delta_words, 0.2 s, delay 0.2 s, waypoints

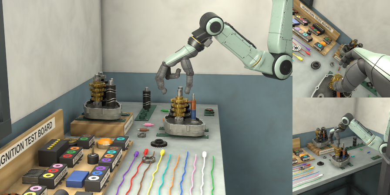R 105 278 1465, 1 100 1, -99 1 13, 62, tips 20 15 149, 31 97 150, 8 97 150, -13 48 80. Base. Camera 457, 0 21 98, 100 0 0

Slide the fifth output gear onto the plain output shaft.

R left 60 down 100 near 90 ccw 9 tipleft 1 open 1t500501500i500500500m500500500r500500500 B500500500
